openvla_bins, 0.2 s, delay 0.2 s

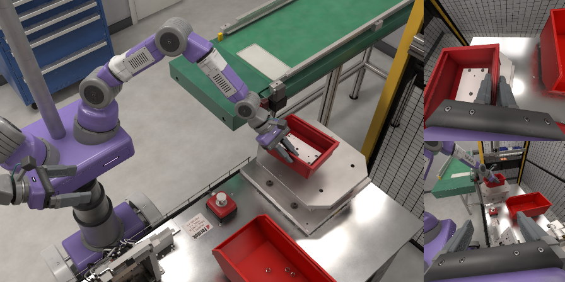R -326 104 1095, 79 -3 61, 52 57 -64, 94. L 254 48 1436, 65 71 28, -69 70 -18, 18. Camera 1378, -3 -65 -76

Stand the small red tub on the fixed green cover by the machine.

128 128 128 128 128 128 255 116 103 103 128 127 127 0
